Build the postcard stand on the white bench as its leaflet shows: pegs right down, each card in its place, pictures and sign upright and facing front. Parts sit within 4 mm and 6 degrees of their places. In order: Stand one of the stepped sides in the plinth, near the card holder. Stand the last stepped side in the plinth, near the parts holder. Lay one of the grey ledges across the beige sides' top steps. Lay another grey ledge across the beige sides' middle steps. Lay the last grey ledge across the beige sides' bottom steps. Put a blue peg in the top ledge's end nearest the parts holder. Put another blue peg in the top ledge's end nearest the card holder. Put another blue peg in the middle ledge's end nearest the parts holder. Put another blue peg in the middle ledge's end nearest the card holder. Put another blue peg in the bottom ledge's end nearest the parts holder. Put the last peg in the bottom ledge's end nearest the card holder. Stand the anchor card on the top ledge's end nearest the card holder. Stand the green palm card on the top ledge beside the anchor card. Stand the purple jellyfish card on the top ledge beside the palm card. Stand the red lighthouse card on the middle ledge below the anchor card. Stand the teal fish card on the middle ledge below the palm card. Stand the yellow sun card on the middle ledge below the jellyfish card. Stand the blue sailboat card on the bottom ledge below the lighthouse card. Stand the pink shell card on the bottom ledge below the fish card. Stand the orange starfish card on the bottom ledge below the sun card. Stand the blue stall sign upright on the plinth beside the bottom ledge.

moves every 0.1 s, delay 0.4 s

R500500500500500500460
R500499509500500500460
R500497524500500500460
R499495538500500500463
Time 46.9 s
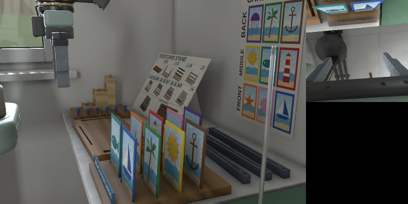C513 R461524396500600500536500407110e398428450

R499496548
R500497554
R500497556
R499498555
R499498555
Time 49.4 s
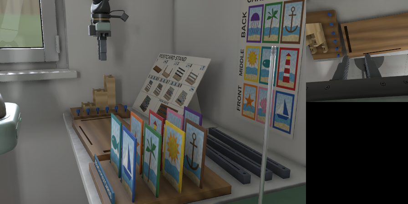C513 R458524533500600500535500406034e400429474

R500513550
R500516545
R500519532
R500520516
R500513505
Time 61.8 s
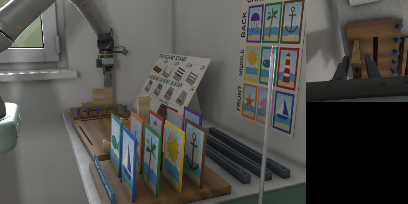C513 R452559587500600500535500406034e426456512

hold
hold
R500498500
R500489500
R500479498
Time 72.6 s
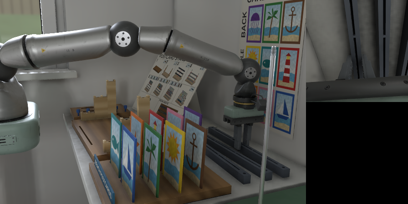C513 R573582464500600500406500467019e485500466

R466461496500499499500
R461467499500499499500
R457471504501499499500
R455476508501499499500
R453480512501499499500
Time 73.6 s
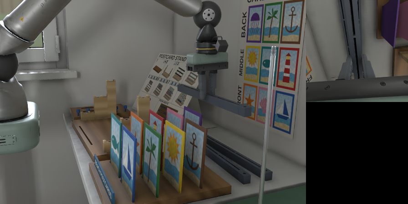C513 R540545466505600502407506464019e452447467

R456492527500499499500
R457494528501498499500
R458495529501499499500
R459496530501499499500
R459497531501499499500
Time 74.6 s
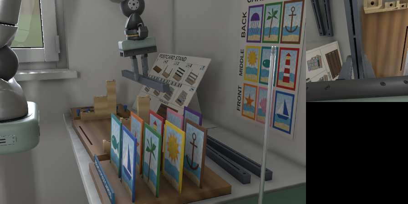C513 R492537494512599506409513461019e411427472

R498506502
hold
hold
hold
R500503500
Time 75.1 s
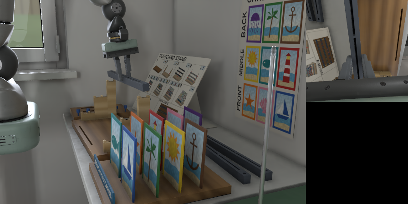C513 R481539503513599506410514459019e407426473

R499505500
R499506500
R499505499
R498503499
R497501499
R498501499500500502500
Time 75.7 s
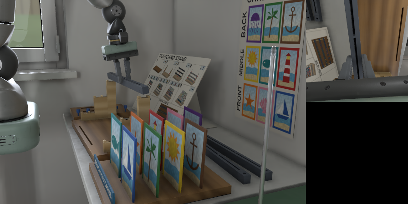C513 R481541503513599506410514460019e408427473

R499502499499500504500
R500502500498500505500
R500502500497500506500
R501502500496500507500
R501502500497500506500
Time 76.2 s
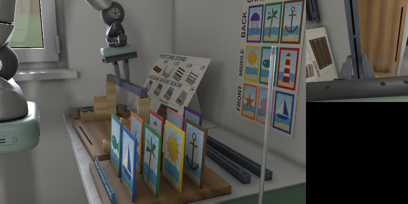C513 R480543503511599506409512460019e410427473

R501501500499500504500
hold
hold
hold
R500501501500500500521
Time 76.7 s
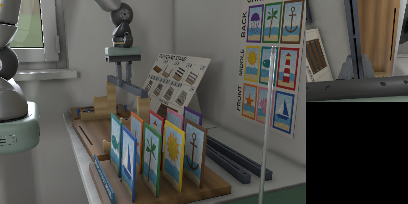C513 R481544503500600500409500460019e416428475

hold
R500500500
hold
R500494500
R500485500
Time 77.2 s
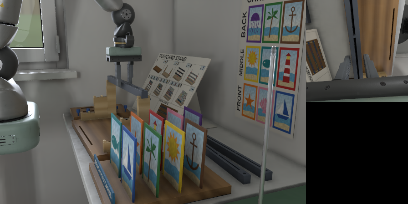C513 R481544503500600500408500460040e416429475

R506481496
R516484491
R528491485
R538498479
R544503476e533510496
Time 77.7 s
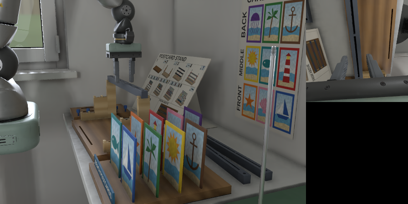C513 R482538502500600500408500460040e413428474

R545507476
R544510476500501499500
R544512477
R544514477
R544516478
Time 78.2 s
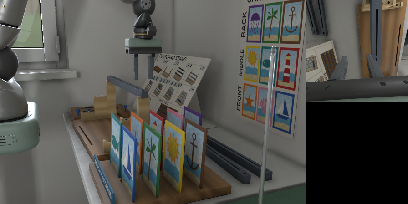C513 R502537491499600500408499460040e427432473

R543517478500501500500
R542518478
R542521478
R541523479
R540525479500501499500
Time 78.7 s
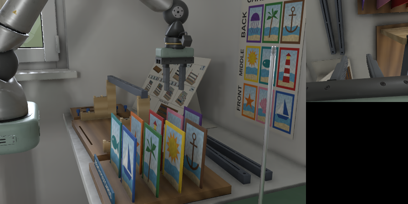C513 R527545479499600500408499461040e448444471

R539526480
R536529482
R532532484
R523531489
R512527494
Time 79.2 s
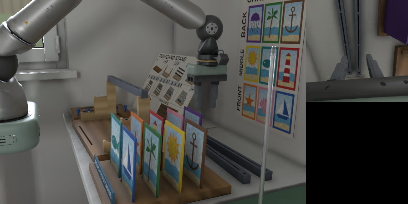C513 R549558467499600500407499462040e468463466

R504518498
R501508500
hold
hold
hold
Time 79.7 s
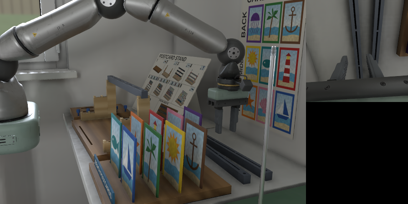C513 R560573462499600500407499462040e477478464

R499509499
R498517498500501500500
R499522498e503509495
R499520498
R500518499
R500515500
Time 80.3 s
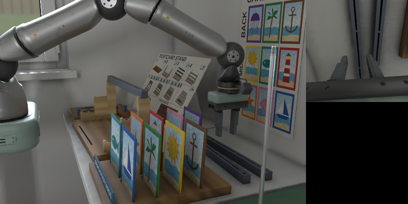C513 R560576462500600500407500462040e478480464

R500508500
hold
R500500500
hold
R500500500500500500460
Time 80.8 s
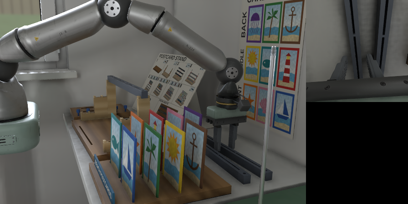C513 R559586461499600500407500463040e480484463

hold
hold
hold
R500498500
R500485500
R500470500
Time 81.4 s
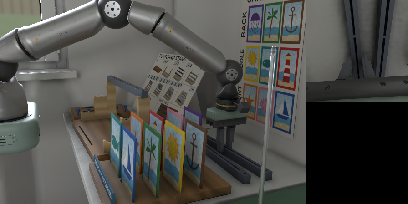C513 R559586461500600500407500463019e480484463

R497458501500500499500
R492453501
R483452501500500499500
R474455502
R466459503501499499500
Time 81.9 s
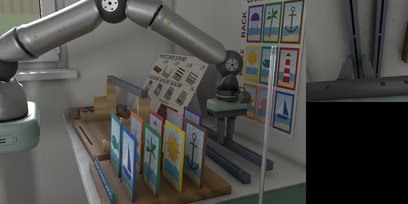C513 R559575461500600500407501463019e477477463

R461463504
R458467504501500499500
R456470506501500499500
R453473507
R452476508501499499500
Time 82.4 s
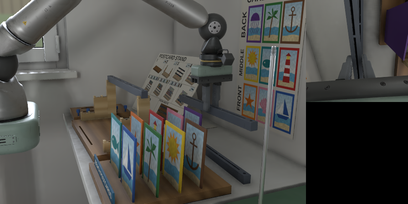C513 R544551462503600501408503462019e460454464

R452480509
R450483511501500499500
R450487514501500499500
R450490516501499499500
R451494518501499499500
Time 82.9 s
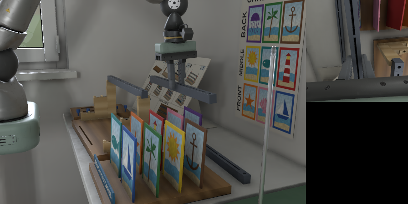C513 R518537466506600503408507461019e435435465

R451498521500499499500
R453505525500499499500
R456511528501500499500
R462518531501500499500
R469525533501500499500
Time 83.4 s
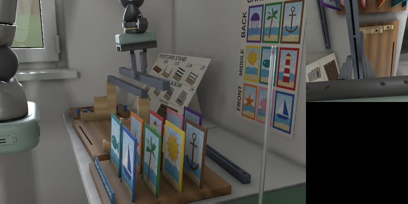C513 R490532475509599504409510460019e408426468

R478532533501499499500
R486534530501499499500
R493531520
R498524510
R500513504
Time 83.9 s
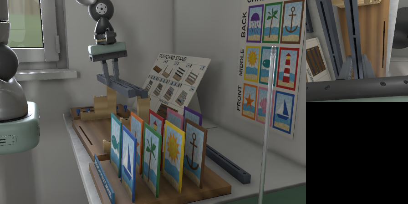C513 R471544492512599505409513460019e399425470

hold
hold
hold
R500503500
R500505500
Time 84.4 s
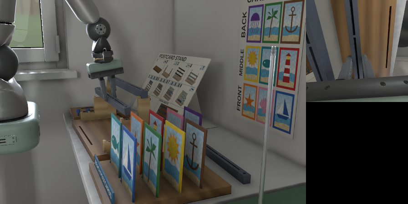C513 R469555498512599506409513460019e409427472

R500506499
R500505499
R499503499
R497501499
R497501499499500501500
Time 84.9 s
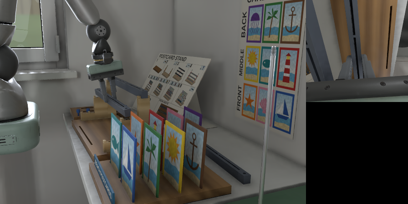C513 R469556498512599506409514460019e410427472

R498502499499500502500
R499502500498500505500
R500502500497500507500
R501503500497500507500
R501502500497500506500
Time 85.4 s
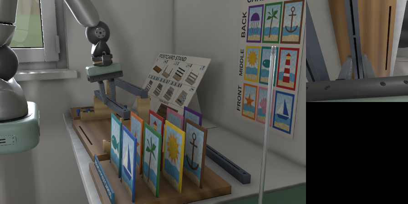C513 R468558497511599505409512460019e411427473

hold
R501501500499500501500
hold
hold
R500500500500500500500
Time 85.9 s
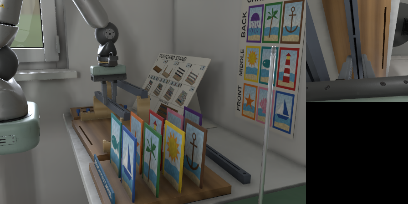C513 R469559497500600501409500459019e417429474

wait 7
R500500500500500500521
hold
hold
hold
R500497500
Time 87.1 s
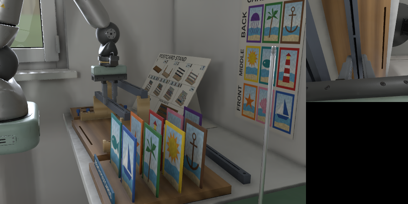C513 R469559497500600500409500459034e418429474

R500486499
R500473497
R500463490500501500500
R504459483
R512463478
R522470477500501500500
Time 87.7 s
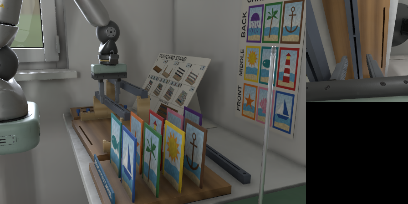C513 R469554497500600500409500459040e412427473

R533480479
R541489481
R546498484499501500500
R548505487
R549510488500501500500
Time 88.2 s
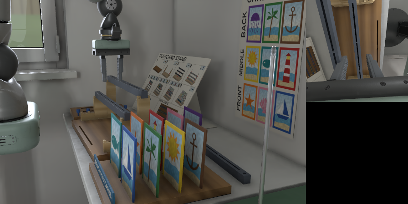C513 R476535487500600501408501461040e404426469

R548513489
R546516490500501499500
R546519491
R545521491500501499500
R544523492
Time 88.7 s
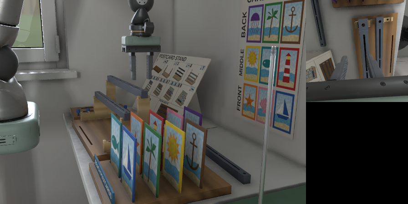C513 R502536479499600500407499462040e427432469

R543525492500501499500
R541527492
R538529492500501499500
R533529493e531531495
R523526496e523524495
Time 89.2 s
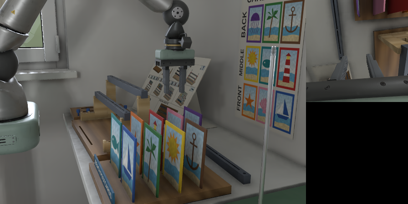C513 R527547474499600500407500464040e451445469

R513520498
R505510500
hold
hold
hold
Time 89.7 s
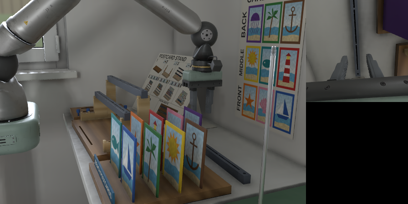C513 R544562471500600500406500465040e465460467

hold
B495500500
B482500500
B468500500
B461500501
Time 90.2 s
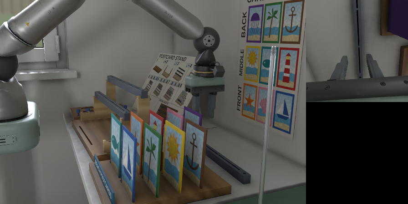C513 R544564471500600500406500465040e466460467

B465500501
B479500500
hold
hold
hold
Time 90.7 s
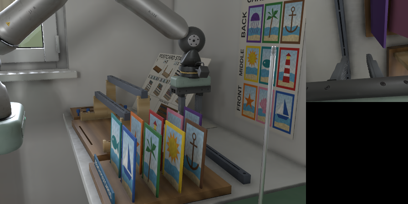C513 R530563465500600500406501465040e451460462

hold
hold
hold
R508497499
R519495497
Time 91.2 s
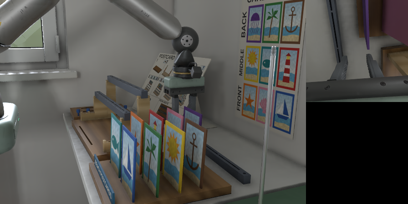C513 R529563465500600500406500465040e450460461

R530502493500501500500
R537510490
R533517488500501500500
R523521486500501500500
R512521490
R505518495
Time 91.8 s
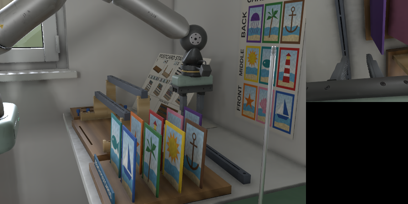C513 R538563463500600500406500465040e457470460

R501509498
R500503499
hold
hold
R500508500500501500500
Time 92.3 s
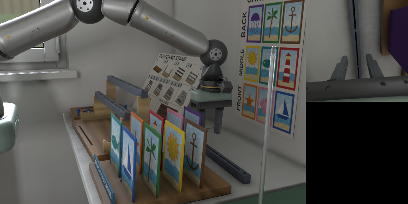C513 R547573458500600500406500466040e463482458

R500517499
R500522499500501500500
R500521499
R499519500
R500515500500501500500
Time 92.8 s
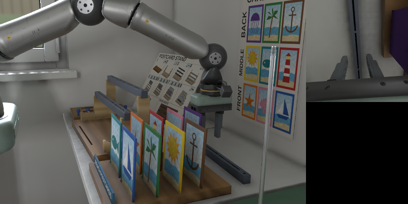C513 R547577458500600500406500467040e464484458

R500508500
hold
hold
R500500500
R500500500500500500460
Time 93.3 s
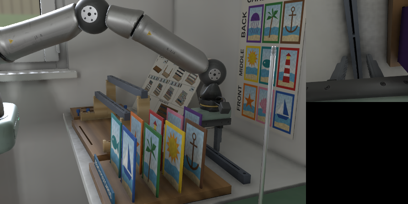C513 R547586458500600500405500469040e466488458

hold
hold
hold
R500498500
R500485500
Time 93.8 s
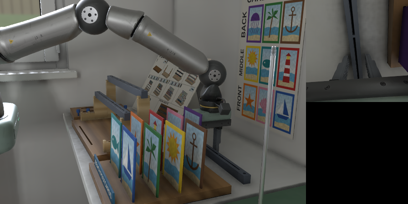C513 R547586458500600500405500469020e466488458

R500470500
R499457500
R498451501500499499500
R493448503
R487449505
